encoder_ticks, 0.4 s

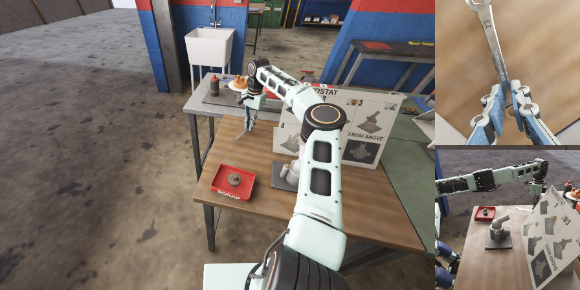R joints -151 -77 -98 53 -75 92 -116, 687 -38 909, 0 0 -100, 66 75 -1, 12. Torso joints 320. Base. Camera 1 134 1459, 71 -1 -71, -2 -100 0
333,1173,929,2651,1198,3091,732,12,320,0,0,2048

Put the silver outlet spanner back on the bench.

316,1149,904,2565,1190,3076,333,0,321,0,0,2048
